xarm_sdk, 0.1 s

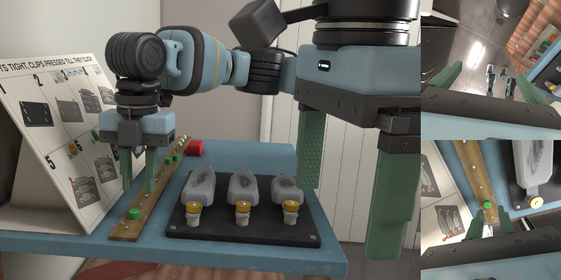R 659 -129 70, 0 0 -100, -95 31 0, 28. L 493 207 182, 0 0 -100, 0 -100 0, 110. Base. Camera 640 464 303, -16 -95 -25, -99 15 3
right.set_servo_cartesian([659.3, -128.6, 70.3, 179.7, 0.2, -108.1])
right.set_gripper_position(219)
left.set_servo_cartesian([492.5, 207.2, 182.0, -180.0, 0.0, 0.1])
left.set_gripper_position(850)
base.move(0.0, 0.0, 0.0)

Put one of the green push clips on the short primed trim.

right.set_servo_cartesian([668.3, -130.2, 59.7, 180.1, -0.1, -104.0])
left.set_servo_cartesian([492.5, 206.9, 182.1, -180.0, 0.0, 0.1])
